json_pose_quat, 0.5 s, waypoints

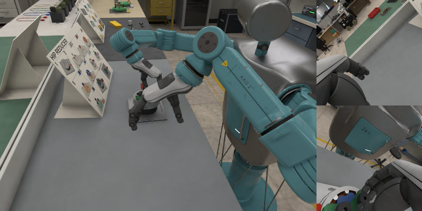R 510 -84 952, 0 0 -100, -88 48 0, 16, tips 15 32 125, 24 65 125, 7 62 125. L 540 232 1061, 1 0 -100, -100 0 -1, 96, tips 15 12 123, 21 -106 124, 4 -106 125. Base. Camera 620 642 1409, -16 -80 -58, -99 17 3
{"right": {"position": [0.510, -0.084, 0.952], "rotation": [0.001, 0.509, -0.861, 0.002], "gripper": 0.016, "thumb": [0.015, 0.032, 0.125], "index": [0.024, 0.065, 0.125], "middle": [0.007, 0.062, 0.125]}, "left": {"position": [0.540, 0.232, 1.061], "rotation": [0.002, -0.708, 0.707, -0.003], "gripper": 0.096, "thumb": [0.015, 0.012, 0.123], "index": [0.021, -0.106, 0.124], "middle": [0.004, -0.106, 0.125]}, "base": [0.000, 0.000, 0.000]}

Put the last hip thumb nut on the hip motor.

{"right": {"position": [0.508, -0.085, 0.951], "rotation": [-0.002, 0.056, -0.998, 0.002], "gripper": 0.000, "thumb": [0.016, 0.042, 0.121], "index": [0.024, 0.060, 0.124], "middle": [0.006, 0.058, 0.124]}, "left": {"rotation": [0.000, -0.707, 0.707, 0.000]}}
